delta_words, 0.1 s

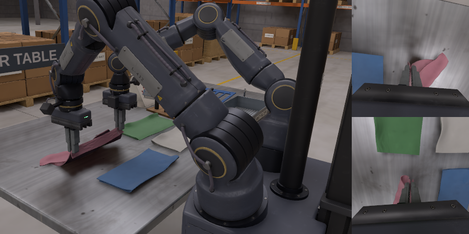R -172 413 1067, 0 100 0, 88 0 -47, 4. L -277 415 877, 1 100 0, -88 1 48, 5. Base. Camera 491, 2 33 94, 100 -5 0

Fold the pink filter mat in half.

R left 1 up 20 tipaway 0 close 4 L left 1 up 20 tipaway 0 open 1 B500500500
